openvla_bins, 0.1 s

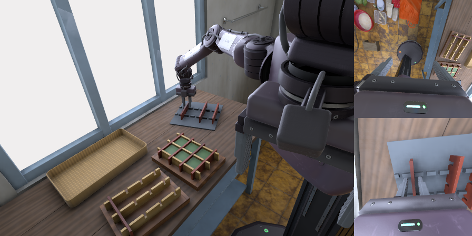R 61 -81 1292, 9 82 57, 94 12 -32, 27. L 137 83 263, 9 82 56, -75 -32 58, 110. Base. Camera 714, -9 -82 -57

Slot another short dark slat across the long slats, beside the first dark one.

128 129 128 128 128 128 62 128 128 128 128 128 128 255 128 128 128
